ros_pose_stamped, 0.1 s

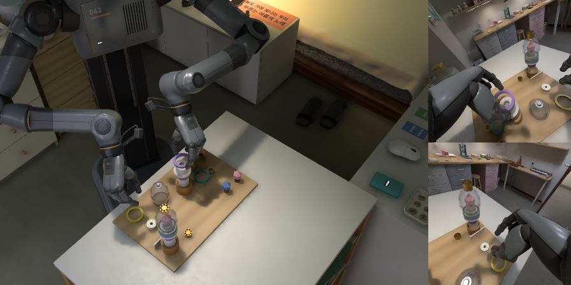R 567 -154 141, 23 35 -91, 75 -66 -7, 13, tips 17 26 123, 25 67 125, 6 44 75, -13 40 67. L 525 20 169, 6 -26 -96, -96 -28 1, 32, tips 16 -11 124, 26 -76 125, 6 -44 70, -13 -41 62. Camera 1372 -288 1279, -59 28 -76, 45 89 -1
right_pose: {position: {x: 0.5665, y: -0.1540, z: 0.1410}, orientation: {x: -0.893, y: -0.396, z: -0.180, w: 0.116}}
right_gripper: {position: 0.0131}
right_thumb: {thumb_x: 0.0169, thumb_y: 0.0260, thumb_z: 0.1232}
right_index: {index_x: 0.0254, index_y: 0.0674, index_z: 0.1253}
right_middle: {middle_x: 0.0056, middle_y: 0.0438, middle_z: 0.0751}
right_ring: {ring_x: -0.0131, ring_y: 0.0403, ring_z: 0.0665}
left_pose: {position: {x: 0.5246, y: 0.0199, z: 0.1692}, orientation: {x: 0.794, y: -0.593, z: 0.104, w: 0.085}}
left_gripper: {position: 0.0323}
left_thumb: {thumb_x: 0.0163, thumb_y: -0.0109, thumb_z: 0.1238}
left_index: {index_x: 0.0261, index_y: -0.0756, index_z: 0.1252}
left_middle: {middle_x: 0.0056, middle_y: -0.0439, middle_z: 0.0697}
left_ring: {ring_x: -0.0133, ring_y: -0.0413, ring_z: 0.0616}

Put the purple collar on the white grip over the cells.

right_pose: {position: {x: 0.5666, y: -0.1540, z: 0.1410}, orientation: {x: -0.893, y: -0.396, z: -0.180, w: 0.116}}
right_gripper: {position: 0.0128}
right_thumb: {thumb_x: 0.0170, thumb_y: 0.0258, thumb_z: 0.1232}
right_index: {index_x: 0.0253, index_y: 0.0673, index_z: 0.1253}
right_middle: {middle_x: 0.0056, middle_y: 0.0438, middle_z: 0.0746}
right_ring: {ring_x: -0.0133, ring_y: 0.0402, ring_z: 0.0660}
left_pose: {position: {x: 0.5195, y: 0.0183, z: 0.1620}, orientation: {x: 0.793, y: -0.594, z: 0.102, w: 0.086}}
left_gripper: {position: 0.0174}
left_thumb: {thumb_x: 0.0168, thumb_y: -0.0154, thumb_z: 0.1238}
left_index: {index_x: 0.0262, index_y: -0.0720, index_z: 0.1242}
left_middle: {middle_x: 0.0056, middle_y: -0.0439, middle_z: 0.0705}
left_ring: {ring_x: -0.0132, ring_y: -0.0413, ring_z: 0.0615}
